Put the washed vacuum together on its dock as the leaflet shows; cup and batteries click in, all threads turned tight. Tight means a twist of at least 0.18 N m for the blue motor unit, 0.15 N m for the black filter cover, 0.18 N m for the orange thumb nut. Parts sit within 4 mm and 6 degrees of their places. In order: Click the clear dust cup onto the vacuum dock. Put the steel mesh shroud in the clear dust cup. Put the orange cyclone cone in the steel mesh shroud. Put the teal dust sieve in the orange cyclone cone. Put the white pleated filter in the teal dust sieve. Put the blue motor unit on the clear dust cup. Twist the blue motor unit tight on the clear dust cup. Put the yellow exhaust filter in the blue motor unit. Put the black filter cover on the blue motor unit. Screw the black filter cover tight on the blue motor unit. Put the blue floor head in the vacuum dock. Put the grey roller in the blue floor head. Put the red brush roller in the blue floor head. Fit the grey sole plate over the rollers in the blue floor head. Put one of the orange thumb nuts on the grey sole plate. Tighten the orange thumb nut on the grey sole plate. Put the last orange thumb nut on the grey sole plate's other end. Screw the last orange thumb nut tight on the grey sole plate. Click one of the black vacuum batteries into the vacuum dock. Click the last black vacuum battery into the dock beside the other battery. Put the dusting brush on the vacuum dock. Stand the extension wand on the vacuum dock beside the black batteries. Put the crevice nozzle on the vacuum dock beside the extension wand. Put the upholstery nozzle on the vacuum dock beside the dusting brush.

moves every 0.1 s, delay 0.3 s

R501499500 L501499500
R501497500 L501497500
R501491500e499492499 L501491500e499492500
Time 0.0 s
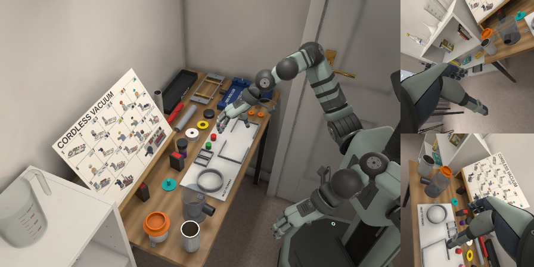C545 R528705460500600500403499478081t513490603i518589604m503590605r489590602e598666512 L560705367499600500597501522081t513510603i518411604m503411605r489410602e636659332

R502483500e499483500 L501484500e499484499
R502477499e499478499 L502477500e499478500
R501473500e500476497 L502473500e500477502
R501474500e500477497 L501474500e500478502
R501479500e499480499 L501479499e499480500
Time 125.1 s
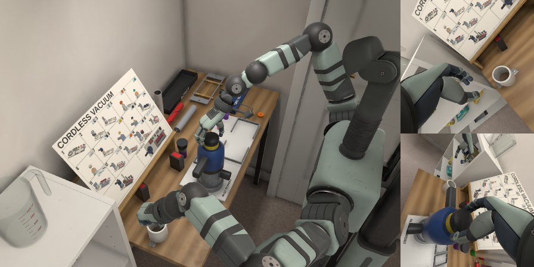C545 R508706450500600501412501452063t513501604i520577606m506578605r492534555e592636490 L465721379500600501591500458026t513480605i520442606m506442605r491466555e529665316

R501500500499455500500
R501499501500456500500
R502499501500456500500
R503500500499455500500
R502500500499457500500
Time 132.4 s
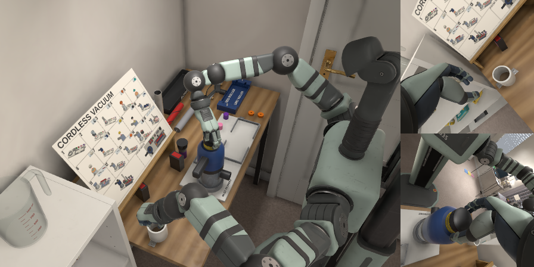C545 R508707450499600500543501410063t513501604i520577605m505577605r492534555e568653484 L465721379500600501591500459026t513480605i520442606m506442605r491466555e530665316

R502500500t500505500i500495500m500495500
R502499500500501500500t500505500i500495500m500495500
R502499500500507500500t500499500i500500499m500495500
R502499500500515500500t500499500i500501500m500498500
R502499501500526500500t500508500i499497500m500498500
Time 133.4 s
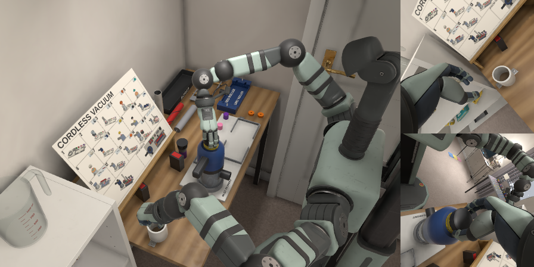C545 R508707450500600501505501400047t512509605i520569605m505567605r492534554e574649489 L465721379500600501591500458026t513480605i520442606m506442605r491466555e530665316

R502499499500545500500r500500498
R502500499501545500500t503520497r500500498
R501500500501545500500
R501500500501545500500r500500498
R502500499501545500500e498486471
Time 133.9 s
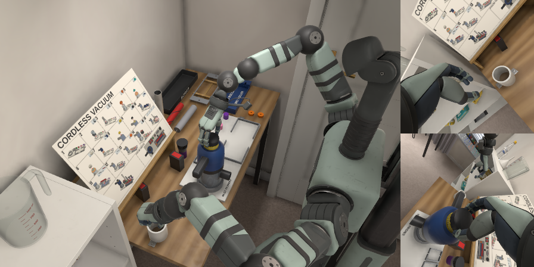C545 R508707451500600501428500431046t512510604i520569605m505567605r492534551e588642496 L465721379500600501591500458026t513480605i520442606m506442605r491466555e530665316

R501500499501545500500
R501500500500545500500r500501499
R501500500500546500500
R501500499501546499500
R501500500501546499500
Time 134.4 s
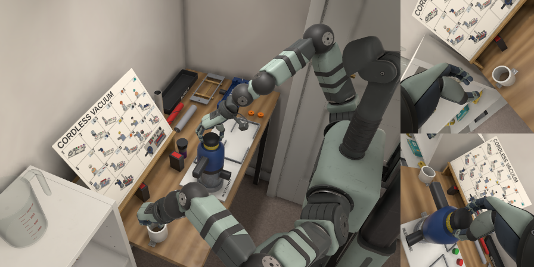C545 R508707451500600501400500508046t513509604i520569605m505567605r492534549e590634483 L465720379500600501591500458026t513480605i520442606m506442605r491466555e530665316

R501500500500541500500r500501499
R501500499500531500500
R501500500500520500500
hold
hold
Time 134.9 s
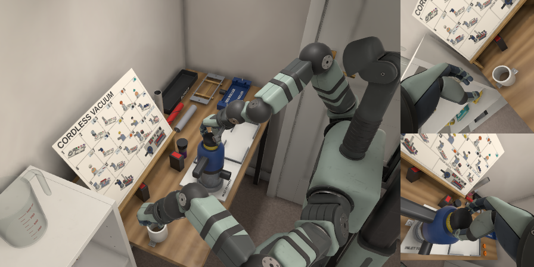C545 R508707450501600501437500578046t513509604i520569605m505567605r492536547e582634457 L465721379500600501591500459026t513480605i520442606m506442605r491466555e529665316

Rt501515498i499492499m500493498
R501499500499500500500t500505500i500497500m500498500
Rt500499500i500501500m500501500
hold
Ri500501500m500501500
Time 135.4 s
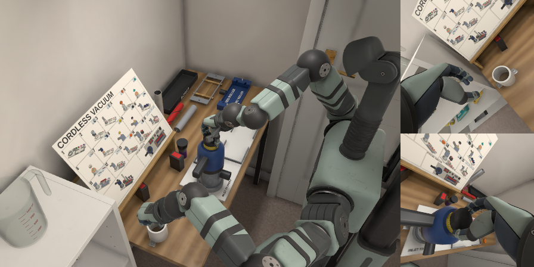C545 R508707450501600501447500585046t513509604i520569605m505567605r492536547e580636451 L465720379500600501591500458026t513480605i520442606m506442605r491466555e529665316

Rt501500500i500501500m500501500
R501500500t501497500i500503500m500503500
Rt501493500i500506500m500508500r500499502
Rt500493500i500506500m500509500r500499504
Rt500496500m501506500r500499504
Rr500499505
Rr500499504
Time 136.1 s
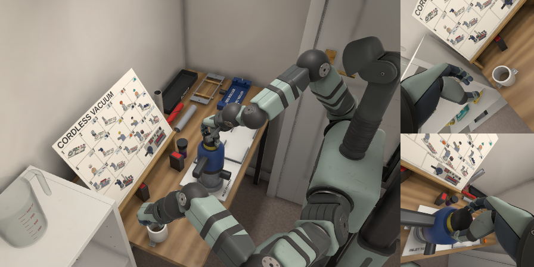C545 R508707450501600500447501585058t513503605i520575605m505573606r492535548e580636452 L465721379500600501591500459026t513480605i520442606m506442605r491466555e529665316

R502499500500498500500t500501500r500499504
R501499500500490500500
R501499501500480500500
R502499502500467500500
R502499501499458500500
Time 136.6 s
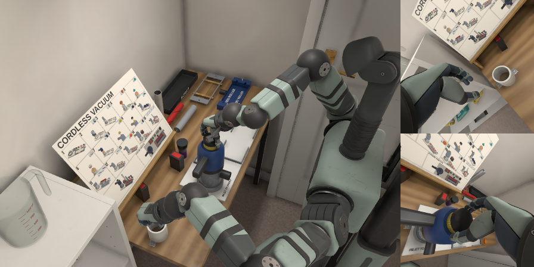C545 R508707450501600500444501583064t513501604i520577605m506577606r492534555e580636452 L465721379500600501591500459026t513480605i520442606m506442605r491466555e529665316

R502499500499454500500e515497551
R501500500499453500500
R501500500499453500500
R501500500500453500500
R502499500500453500500
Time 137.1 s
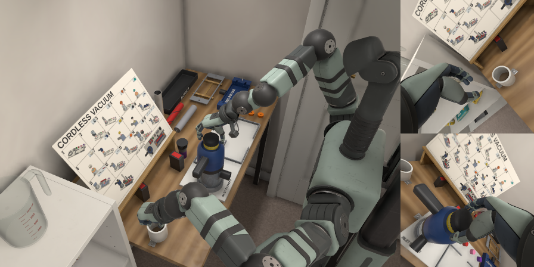C545 R508707450501600501406501535063t513501604i520577605m506577606r492534555e587632471 L465720379500600501591500458026t513480605i520442606m506442605r491466555e529665316

R502499500499453500500
R501499501499453500500
R501499501499453501500
R501499500500453501500
R501500500500454500500
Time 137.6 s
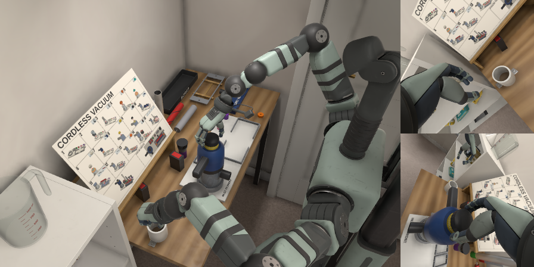C545 R508707450501600501418501442063t513501604i520577605m506577606r492534555e590638492 L465720379500600501591500459026t513480605i520442606m506442605r491466555e529665316

R501500500500453500500
R502500501499455500500
R502499501499463500500
R502499501500474500500t500502500i500498500m500499500
R503499500500486500500t500505500i500495500m500495500
